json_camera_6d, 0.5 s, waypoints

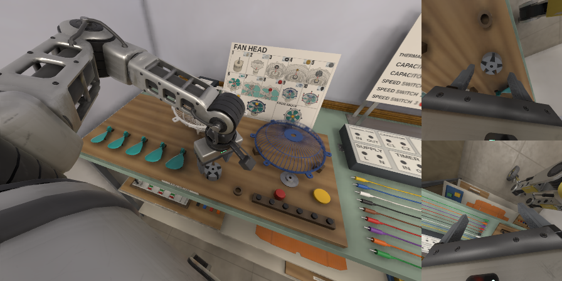R 398 246 68, 0 68 73, -96 22 -20, 110. L 10 68 468, -8 57 82, -87 36 -33, 74. Base. Head 32 47. Camera 475, 0 -68 -73
{"right": {"position": [0.398, 0.246, 0.068], "rotation": [0.295, 0.699, -0.651, -0.956, 0.219, -0.198], "gripper": 0.110}, "left": {"position": [0.010, 0.068, 0.468], "rotation": [0.480, 0.744, -0.464, -0.873, 0.355, -0.334], "gripper": 0.074}, "base": [0.000, 0.000, 0.000], "head": [0.561, 0.819]}

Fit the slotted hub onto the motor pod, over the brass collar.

{"right": {"position": [0.398, 0.246, 0.068], "rotation": [0.294, 0.699, -0.651, -0.956, 0.218, -0.197], "gripper": 0.110}, "left": {"position": [0.008, 0.092, 0.503], "rotation": [0.480, 0.744, -0.465, -0.874, 0.355, -0.332], "gripper": 0.074}, "base": [0.000, 0.000, 0.000], "head": [0.561, 0.819]}
